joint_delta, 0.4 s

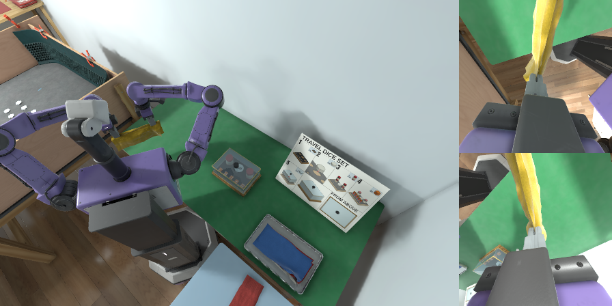R joints 126 41 78 115 -25 -110 10, 397 -106 256, 0 0 -100, 99 11 0, 2. L joints 160 21 45 116 -8 -80 -7, 377 79 255, -1 0 -100, -99 -10 1, 2. Torso joints 678. Base. Camera -457 -305 1146, 52 -12 -84, -29 -96 -4

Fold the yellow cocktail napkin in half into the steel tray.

R497502497497496500498502 L495495499493500498499502 B463498556
